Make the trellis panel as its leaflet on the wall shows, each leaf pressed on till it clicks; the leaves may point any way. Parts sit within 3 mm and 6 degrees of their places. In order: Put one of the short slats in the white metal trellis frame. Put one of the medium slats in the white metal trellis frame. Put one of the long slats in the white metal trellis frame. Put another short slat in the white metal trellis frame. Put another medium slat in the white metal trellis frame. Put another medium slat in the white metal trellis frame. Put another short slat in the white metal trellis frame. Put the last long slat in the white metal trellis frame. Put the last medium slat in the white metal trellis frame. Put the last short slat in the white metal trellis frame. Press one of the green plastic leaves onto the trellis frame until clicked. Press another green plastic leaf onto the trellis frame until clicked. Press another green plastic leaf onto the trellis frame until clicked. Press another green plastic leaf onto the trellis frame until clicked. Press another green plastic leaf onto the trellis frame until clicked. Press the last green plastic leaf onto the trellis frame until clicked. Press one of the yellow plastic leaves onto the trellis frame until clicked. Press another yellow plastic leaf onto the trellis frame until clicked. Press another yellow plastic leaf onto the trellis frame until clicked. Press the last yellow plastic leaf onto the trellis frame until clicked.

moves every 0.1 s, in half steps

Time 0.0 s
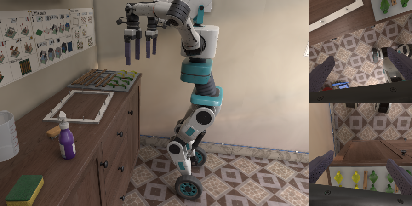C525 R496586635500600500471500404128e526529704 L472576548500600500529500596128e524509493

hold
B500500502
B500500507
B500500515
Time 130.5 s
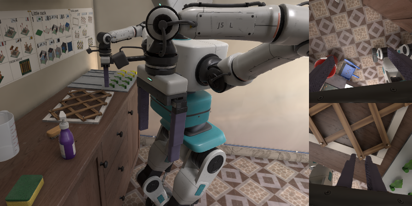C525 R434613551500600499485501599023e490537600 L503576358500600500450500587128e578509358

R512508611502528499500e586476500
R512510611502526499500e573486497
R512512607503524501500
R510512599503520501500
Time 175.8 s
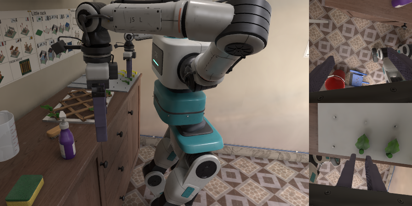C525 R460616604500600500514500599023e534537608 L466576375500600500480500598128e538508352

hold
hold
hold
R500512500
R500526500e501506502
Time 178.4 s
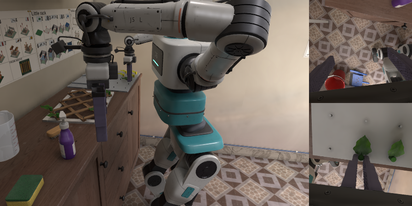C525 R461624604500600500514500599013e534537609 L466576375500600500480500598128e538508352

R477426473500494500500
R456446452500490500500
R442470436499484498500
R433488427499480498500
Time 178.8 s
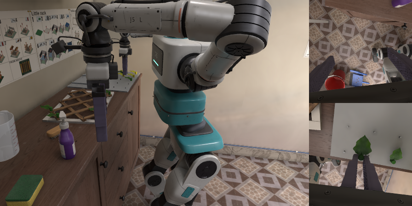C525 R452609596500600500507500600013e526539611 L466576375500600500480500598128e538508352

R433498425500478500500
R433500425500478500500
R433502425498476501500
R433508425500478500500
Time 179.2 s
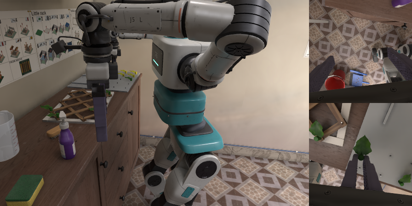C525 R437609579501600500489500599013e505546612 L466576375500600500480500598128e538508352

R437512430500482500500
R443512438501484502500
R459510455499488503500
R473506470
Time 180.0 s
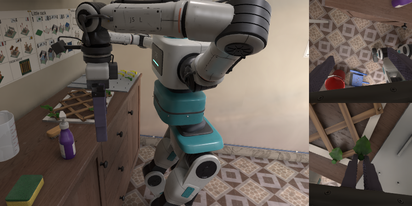C525 R424612564501600501477500597013e484555606 L466576375500600500480500598128e538508352

hold
R501512502
R503524501
R503534501
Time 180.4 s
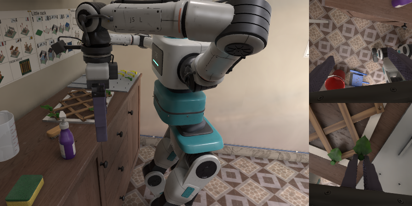C525 R424615564501600501477500597013e485556606 L466576375500600500480500598128e538508352

R500538500
R500536500499500503500
R500532500
R500526500
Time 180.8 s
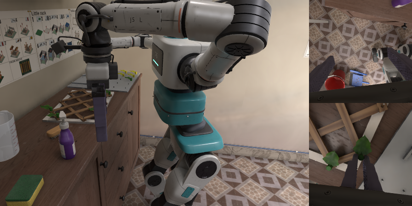C525 R424622565500600500477500597013e486556607 L466576375500600500480500598128e538508352

R500522500
R500520500
R500518500
R500522500
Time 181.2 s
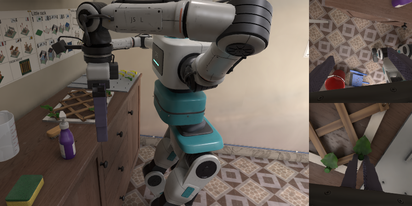C525 R424625565499600500477499597013e486556607 L467576375500600500480500598128e538508352

R500526500
R500526500
R501518502
R501500502
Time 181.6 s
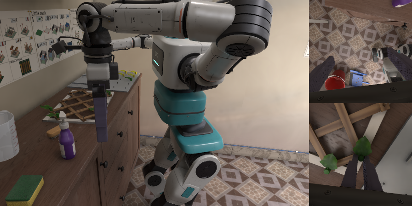C525 R424626564499600500477500597013e486557607 L467576375500600500480500598128e538508352

R501486502
R500482500501500497500
R500482500
R500482500
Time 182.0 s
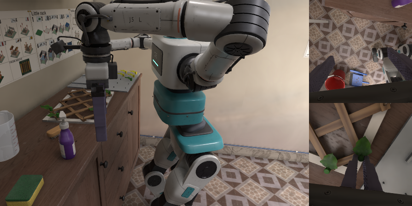C525 R424625564501600500477500597013e485557607 L466576375500600500480500598128e538508352

hold
hold
R500494500
R500500500501500502510
hold
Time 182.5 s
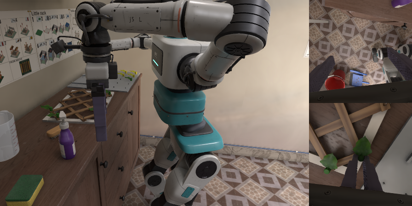C525 R424626564500600500477500597013e486557607 L466575375500600500480500598128e538508352

hold
hold
hold
hold
hold
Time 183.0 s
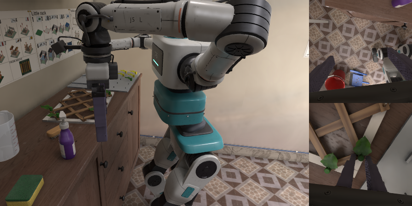C525 R424625564500600501477499597023e486557607 L466576375500600500480500598128e538508352

hold
R501486502
R501466502
R507440510
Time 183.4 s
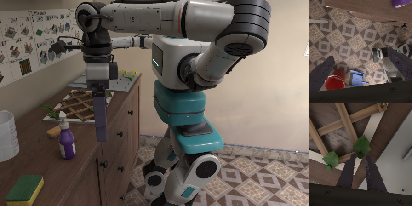C525 R424620565500600501477499597023e486556607 L466576375500600500480500598128e538508352

R515426524500504500500
R531442549500508500500
R547470573499512498500
R555486587499514498500e590462523
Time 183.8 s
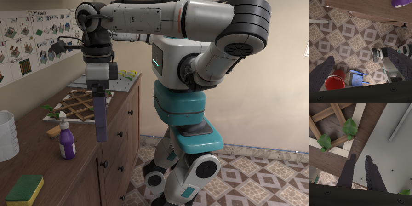C525 R432610577500600501483499599023e496550610 L466576375500600500480500598128e538508352

R556492589500516500500e593466515
R555494587500516500500
R555498587500518500500
R556502589500518500500
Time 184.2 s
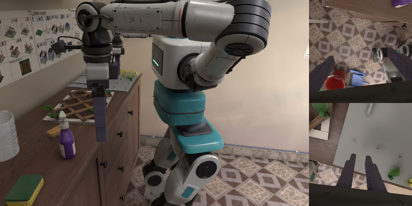C525 R444609596499600500496500600023e516542612 L466576375500600500480500598128e538508352

R556504589500518500500
R555510587500518500500
R554518585500516500500
R550524580502514499500e540494491
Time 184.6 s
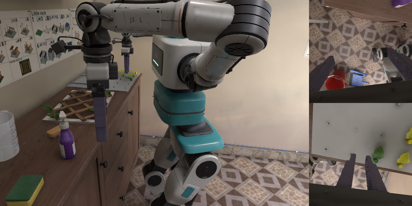C525 R455611613499600500508501600023e530537609 L466576375500600500480500598128e538508352

R546526571502512499500e532500492
R533522553500508500500
R523514536
R511506519502502499500
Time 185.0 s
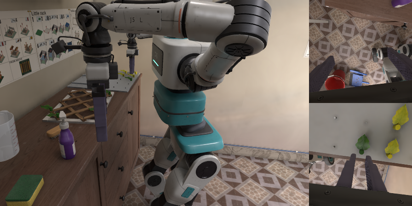C525 R463616625499600499514501599023e536537608 L466576375500600500480500598128e538509352

R505502506
hold
hold
hold
R500512500
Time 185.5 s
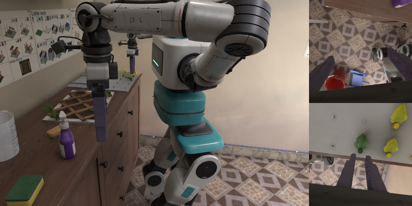C525 R464616625500600500514500599023e536537608 L466576375500600500480500598128e538509352

R499526498
R498536496
R499538498
R500534500
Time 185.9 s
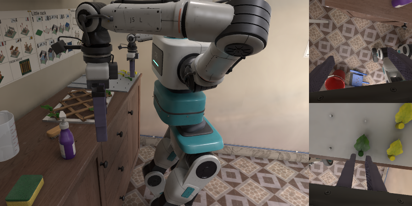C525 R464623625500600500514500599023e535537608 L466576375500600500480500598128e538509352

R500530500
R500524500
R500516500
R500508500
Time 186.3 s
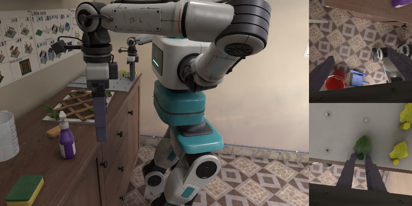C525 R464628625500600500514500599023e533538609 L466576375500600500480500598128e538509352

hold
hold
R500500500500500500477
hold
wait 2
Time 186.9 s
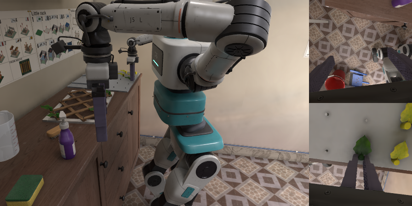C525 R464629625500600500514500599013e533538609 L466576375500600500480500598128e538509352

hold
hold
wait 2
R500482500e506504499
R499458498e508502498
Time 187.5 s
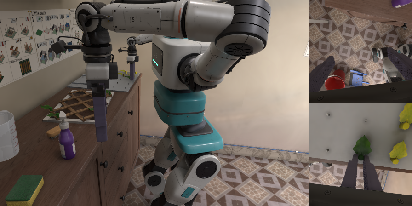C525 R463626625500600500514500599013e534538609 L466576375500600500480500598128e538508352

R493430494e507492497
R482414484500502500500e497492499
R460428461499510498500e477502506
R435454440499516498500
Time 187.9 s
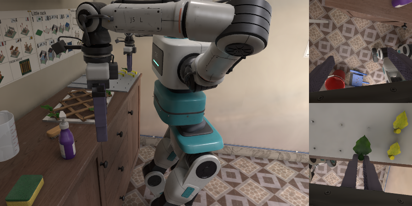C525 R459611621499600500518500598013e533538609 L467576375500600500480500598128e538508352

R420478427500520500500
R417490424500524500500
R417492424498526501500
R417494424498526501500
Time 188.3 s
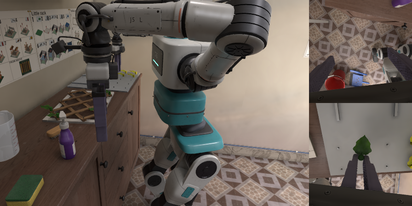C525 R439607603500600500537500593013e516541612 L466576375500600500480500598128e538508352

R417496424500528500500
R417498424501530502500
R417498426501532502500
R417500426500532500500
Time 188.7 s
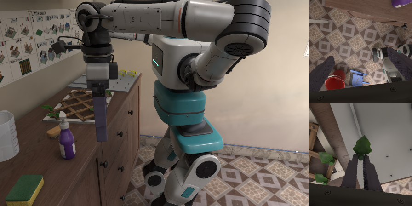C525 R421607587500600500557500582013e494551610 L467576375500600500480500598128e538508352

R417502424500530500500
R417504424501530502500e403532452
R415504425501530502500e409520445
R417506426501528502500
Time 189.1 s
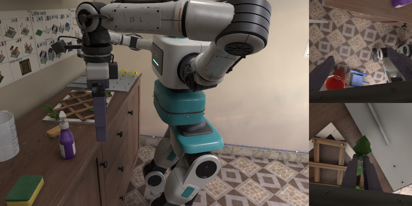C525 R405607573501600500572499569013e472558599 L466576375500600500480500598128e538508352

R417510426501528502500
R417514426501526502500
R421514428501522502500
R425512433500518504500
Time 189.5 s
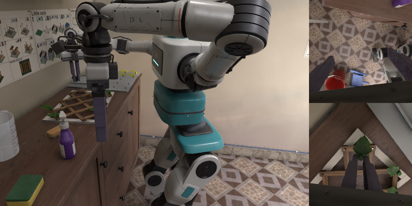C525 R387610556501600500584499554013e454561582 L466576375500600500480500598128e538508352

R442510450500514504500
R461508467501508502500
R477506484501504502500
R490502493
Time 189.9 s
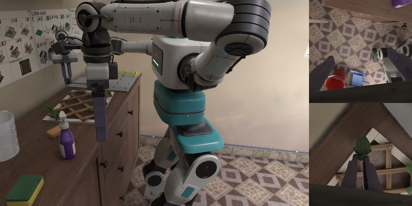C525 R377611548500600501588500547013e447560572 L466576375500600500480500598128e538508352

hold
hold
R500514500
R500526500
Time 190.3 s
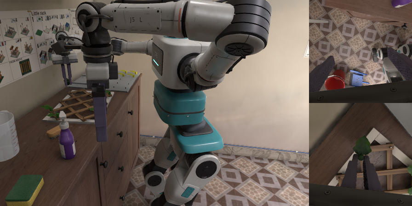C525 R377612548500600501588500547013e447561572 L466576375500600500480500598128e538508352

R500534500
R500538500
R500538500
R500532500
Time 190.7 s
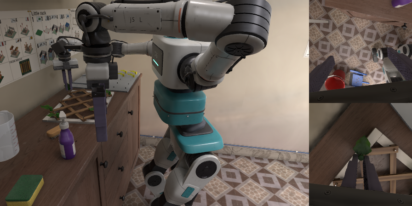C525 R377621548500600501588500548013e447564572 L466576375500600500480500598128e538508352

R500526500
R500522500
R497522499
R497520499
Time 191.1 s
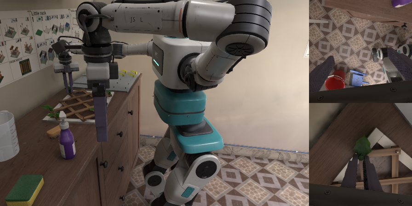C525 R377625548500600501588500547013e448566572 L467576375500600500480500598128e538508352

R497522499
R497528499
hold
R497524499
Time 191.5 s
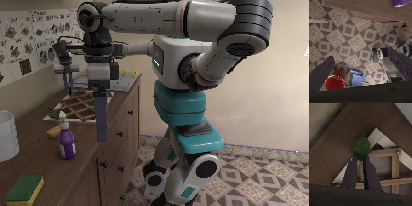C525 R377626548499600501588500547013e448566572 L467576375500600500480500598128e538508352

R497504499
R497488499
R497486499
R497484497498500501500
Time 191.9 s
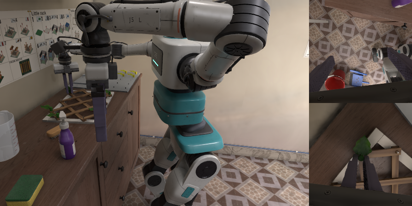C525 R377626548501600501588499547013e448566572 L466576375500600500480500598128e538508352

hold
hold
R497486499
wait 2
R498492501
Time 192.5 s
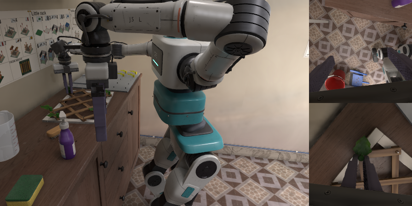C525 R377625548501600500588499547013e448566572 L466576375500600500480500598128e538508352

R498500501501500502510
hold
hold
hold
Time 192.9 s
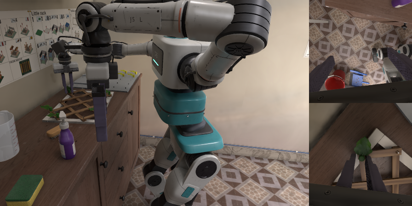C525 R377625548500600500588500547023e448566572 L466576375500600500480500598128e538508352

hold
R503504501
hold
hold
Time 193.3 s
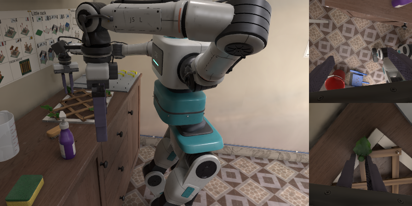C525 R377625548500600500588500547023e448566572 L466576375500600500480500598128e538508352

hold
R502482499
R503462501
R509440516500498500500
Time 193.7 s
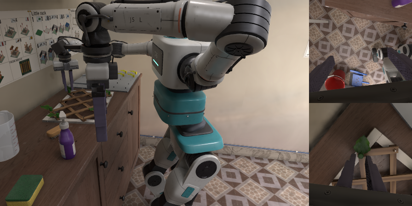C525 R377620548500600500588500548023e448564572 L466576375500600500480500598128e538508352

R521430536500494500500
R536446563500490500500
R549470583500486500500
R554486594499482498500
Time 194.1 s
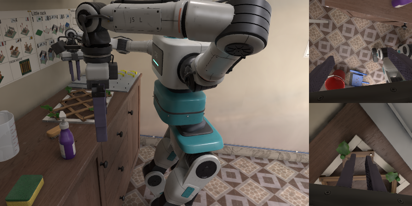C525 R386610563499600500583501555023e454561583 L466576375500600500480500598128e538508352

R557492595499480498500
R556496593499480498500
R554494594499478498500
R554496594501476497500
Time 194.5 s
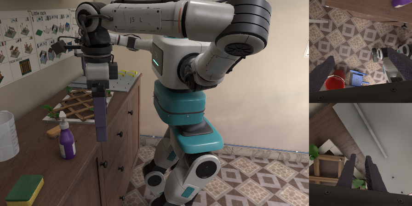C525 R398609584500600500573500568023e468559597 L466576375500600500480500598128e538508352

R554496594502476499500
R557498595500476500500
R557498595500476500500
R554498594500474500500
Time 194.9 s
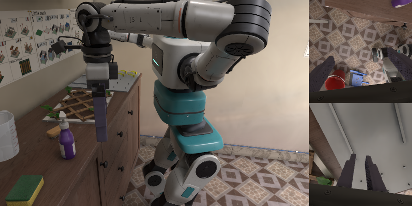C525 R411608604499600500559500580023e483555606 L467576375500600500480500598128e538508352

R554498594500474500500
R554500594499476498500
R555504596501476497500
R554506594502474499500
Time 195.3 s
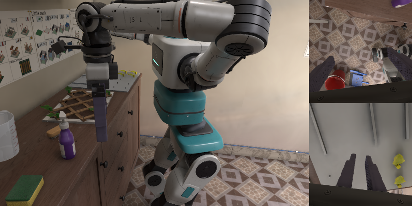C525 R423609625500600500543500590023e495550610 L466576375500600500480500598128e538508352

R556508593500476500500
R556510593500476500500
R554514594500478500500
R554516594502480499500
